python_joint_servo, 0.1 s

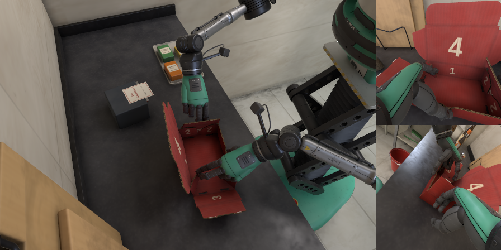R joints 58 22 -58 77 80 -70 -52, 511 7 55, 1 0 -100, -1 100 0, 23, tips 15 28 124, 25 67 126, 6 64 125, -10 40 66, -22 39 60. L joints 4 42 -24 120 3 -54 89, 493 178 44, 35 -45 -82, -84 -53 -7, 96, tips 17 10 123, 22 -106 124, 8 -105 125, -10 -40 66, -21 -39 59. Torso joints 248. Base. Camera 632 571 743, -9 -61 -79, -99 15 0
right.servo_j([1.012, 0.381, -1.013, 1.344, 1.397, -1.215, -0.902])
right.gripper.move(0.023)
right.move_thumb(0.015, 0.028, 0.124)
right.move_index(0.025, 0.067, 0.126)
right.move_middle(0.006, 0.064, 0.125)
right.move_ring(-0.010, 0.040, 0.066)
right.move_little(-0.022, 0.039, 0.060)
left.servo_j([0.066, 0.725, -0.420, 2.102, 0.050, -0.947, 1.558])
left.gripper.move(0.096)
left.move_thumb(0.017, 0.010, 0.123)
left.move_index(0.022, -0.106, 0.124)
left.move_middle(0.008, -0.105, 0.125)
left.move_ring(-0.010, -0.040, 0.066)
left.move_little(-0.021, -0.039, 0.059)
torso.move(0.248)
base.move(0.000, 0.000, 0.000)

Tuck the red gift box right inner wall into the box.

right.servo_j([1.002, 0.348, -1.023, 1.268, 1.409, -1.211, -0.992])
right.gripper.move(0.021)
right.move_thumb(0.015, 0.029, 0.124)
right.move_index(0.024, 0.063, 0.125)
right.move_middle(0.007, 0.063, 0.125)
right.move_little(-0.021, 0.039, 0.059)
left.servo_j([0.060, 0.719, -0.418, 2.086, 0.054, -0.926, 1.567])
left.move_thumb(0.019, 0.007, 0.124)
left.move_index(0.023, -0.111, 0.121)
left.move_middle(0.008, -0.106, 0.125)
left.move_little(-0.021, -0.039, 0.060)
base.move(0.000, 0.000, -0.001)
